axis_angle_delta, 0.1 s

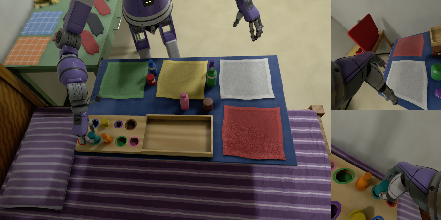R 555 -426 81, 1 -1 -100, 91 -42 2, 29, tips 15 23 125, 24 68 125, 7 67 125, -10 43 56. L 363 359 243, 0 0 -100, -94 -34 0, 96, tips 15 12 123, 21 -106 124, 4 -106 125, -13 -107 122. Base. Camera 1094 -92 992, -52 2 -85, 25 96 -13

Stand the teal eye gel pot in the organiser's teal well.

right position: 0.0 0.0 -0.3; rotation: 0.29 -0.95 -0.12 0.5; gripper: 1.4; thumb: 0.1 1.3 -0.2; index: -0.1 -0.8 -0.2; middle: 0.0 -0.4 -0.1; ring: 0.0 0.0 0.0
left position: 0.0 0.0 0.0
base: 0.0 0.0 0.0
